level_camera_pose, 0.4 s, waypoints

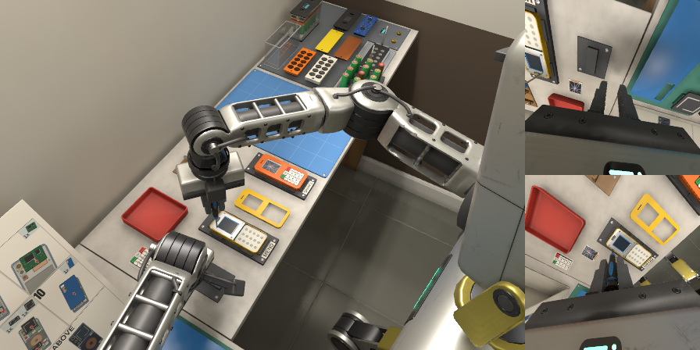R -75 646 422, 0 100 0, 95 0 32, 16. L -118 698 274, -10 98 18, -47 11 -87, 20. Base. Camera 759, 2 79 61, 100 -3 0
R481661355500600500595500532016 L470674318490598518453511413020 B500500500

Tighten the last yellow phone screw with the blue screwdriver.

R483662354499600500526500596000
